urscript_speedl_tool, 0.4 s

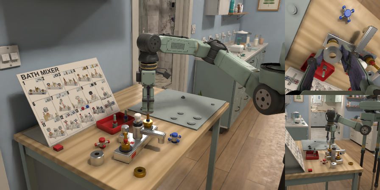R 24 358 880, 0 100 0, -3 0 -100, 45. Base. Camera 495, 0 34 94, 100 0 0

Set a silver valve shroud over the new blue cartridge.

speedl(in_tool([0.000, 0.003, 0.024, 0.00, 0.00, 0.00]), a=5)
rq_move(179)
set_base([0.000, 0.000, 0.000])
